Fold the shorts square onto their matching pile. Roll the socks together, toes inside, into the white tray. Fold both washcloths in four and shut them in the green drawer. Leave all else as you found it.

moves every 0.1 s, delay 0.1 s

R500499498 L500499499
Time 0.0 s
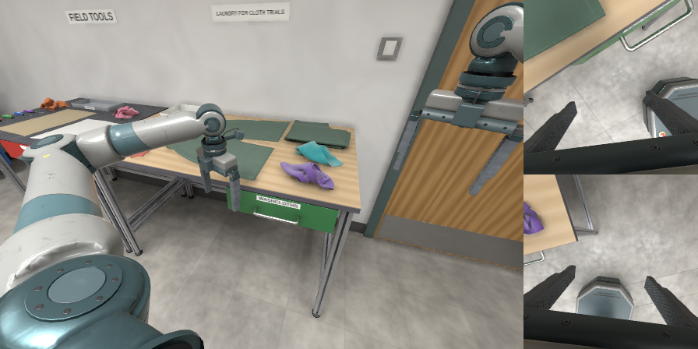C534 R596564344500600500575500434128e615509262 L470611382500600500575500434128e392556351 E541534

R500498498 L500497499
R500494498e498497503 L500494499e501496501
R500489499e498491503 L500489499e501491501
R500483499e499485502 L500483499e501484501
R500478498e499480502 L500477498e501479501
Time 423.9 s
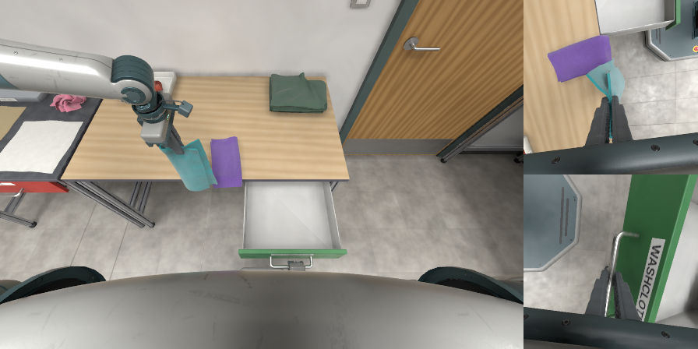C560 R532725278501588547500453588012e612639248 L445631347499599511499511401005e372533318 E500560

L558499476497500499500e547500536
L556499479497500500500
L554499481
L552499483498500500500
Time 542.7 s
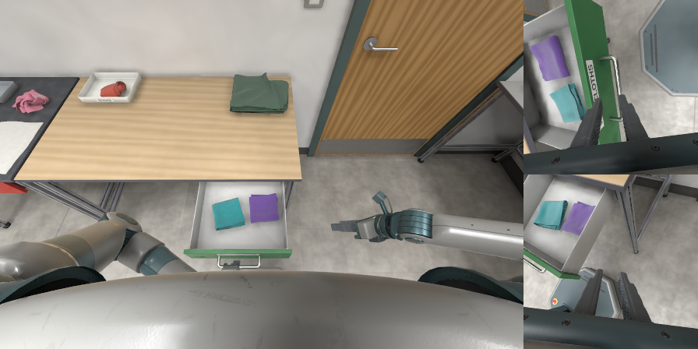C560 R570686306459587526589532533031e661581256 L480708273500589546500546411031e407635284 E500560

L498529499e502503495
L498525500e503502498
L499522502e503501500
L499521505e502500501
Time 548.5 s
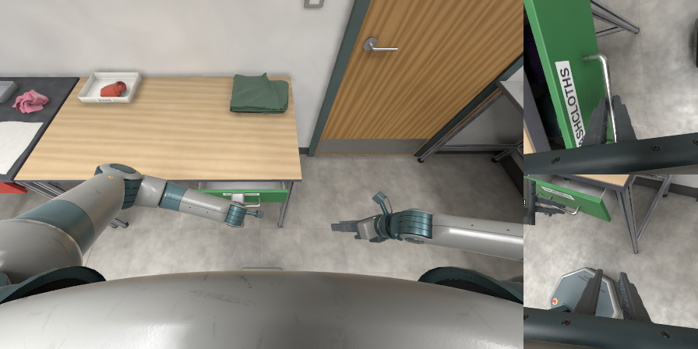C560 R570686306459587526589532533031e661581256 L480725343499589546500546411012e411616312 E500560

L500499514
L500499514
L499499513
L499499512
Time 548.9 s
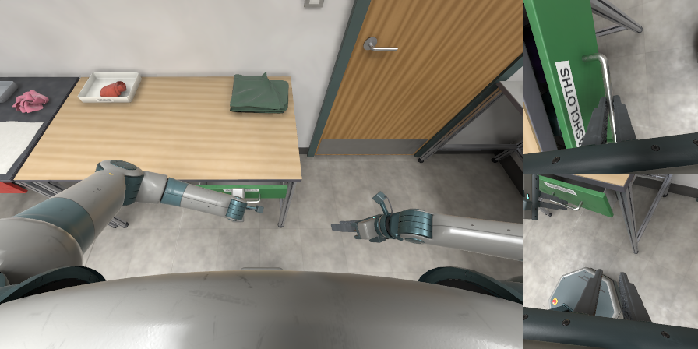C560 R570686306459587526589532533031e661581256 L480725348499589546500546411012e412615313 E500560

L499499511
L500499510
L500499509
L500499508
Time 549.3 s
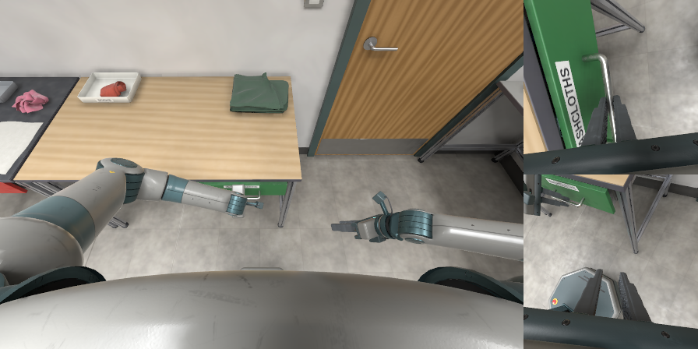C560 R570686306459587526589532533031e661581255 L480725352499589546500546411012e412614314 E500560

L500499507
L500499505
hold
hold
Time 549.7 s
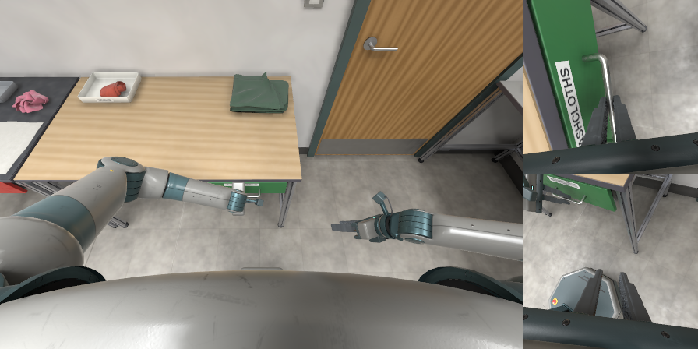C560 R570686306459587526589532533031e661581255 L480725353499589547500547411012e413614314 E500560

L500499501
hold
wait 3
L500499500501501499510
L500499499501501499508
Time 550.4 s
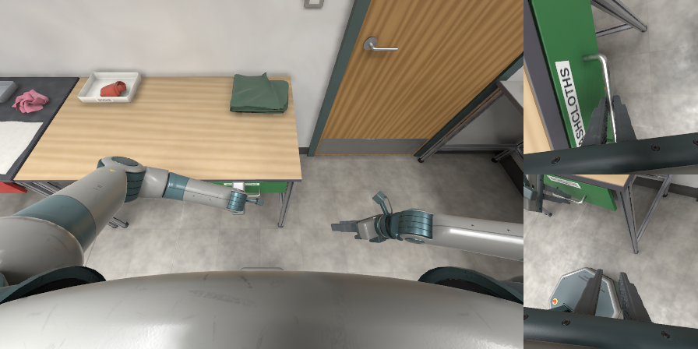C560 R570686306459587526589532533031e661581255 L480725354500588547500547412017e413614314 E500560

hold
L498500498500500500500
L498500498500500500507
hold
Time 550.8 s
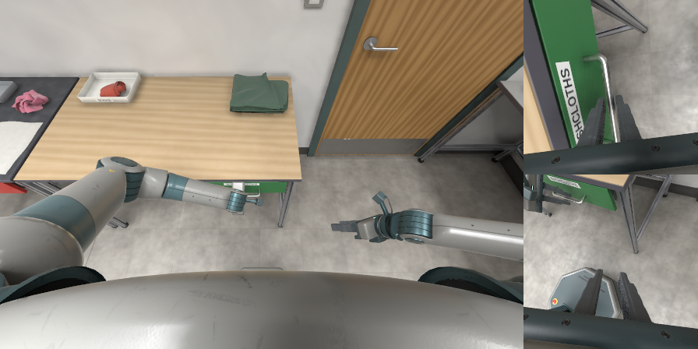C560 R570686305459587526589532533031e661581255 L480725354500588547500547412027e412614314 E500560

L499498497500500500504
L499496496
L499492494
L499488493
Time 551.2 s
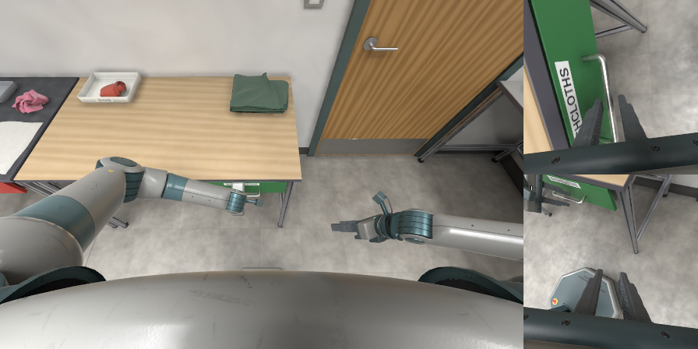C560 R570686305459587526589532533031e661581255 L480724353500588547500547412028e412614314 E500560

L499484492e495492504
L499481491e494491505
L499480490e493491505
L499480488
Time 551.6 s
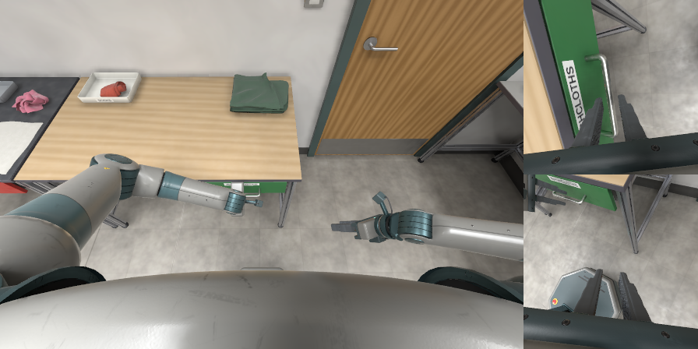C560 R570686305459587526589532533031e661581255 L480718350500588547500547412028e409611315 E500560

L498479487500500500504
L496477485
L493476483500500500507
L490474480
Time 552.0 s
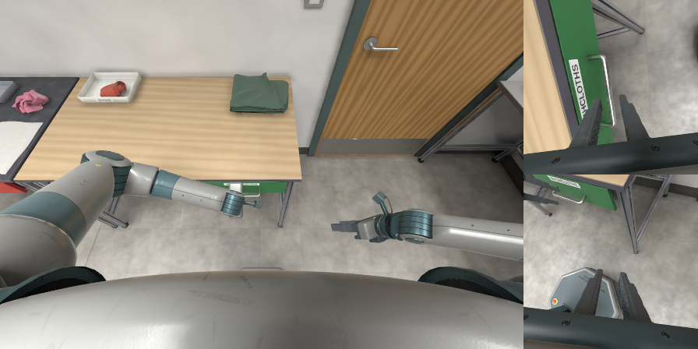C560 R570686305459587526589532533031e661581255 L479711345500588547500547412037e405609315 E500560

L486472477499500500505
L483470473e477486498
L480469471499500500506
L478468470499500500500
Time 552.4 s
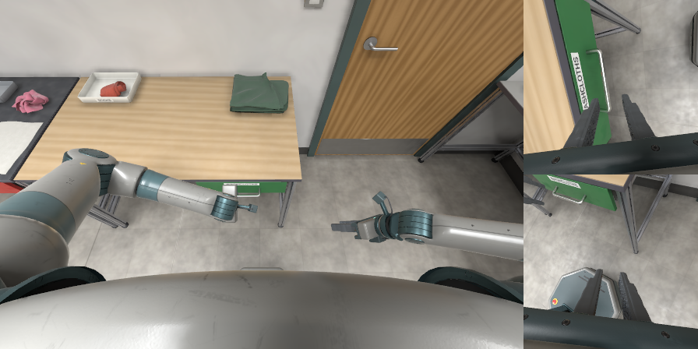C560 R570686306459587526589532533031e661581255 L474701337501589546500546411048e397605314 E500560

L476468469498500500507
L475467468
L474468468498500500506
L475469469e474485491
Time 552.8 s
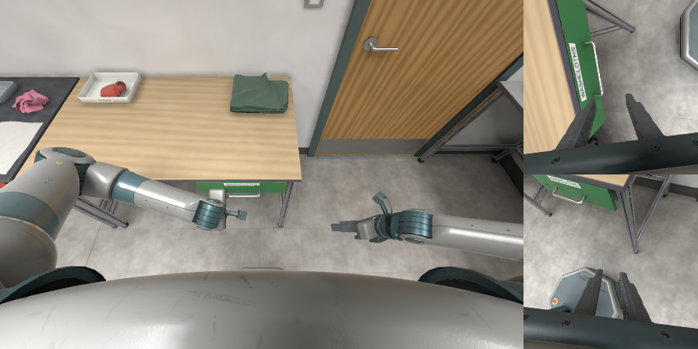C560 R570686306459587526589532533031e661581255 L465690326501590544500544410061e387600311 E500560

L476471472499500500505
L478474474499500500500
L479477476499499501503
L482480479
